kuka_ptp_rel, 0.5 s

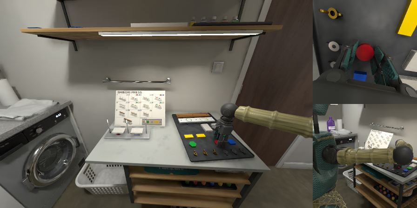R joints 160 77 18 117 -81 -83 -47, 575 -515 26, 0 -1 -100, 98 -21 1, 42. Torso joints 458. Base. Camera 141 -17 539, 89 -16 -43, -18 -98 0

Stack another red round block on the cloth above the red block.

PTP_REL {A1 -6.57, A2 -1.22, A3 12.80, A4 -0.31, A5 3.09, A6 -5.04, A7 2.59}
GRIP(37.6)
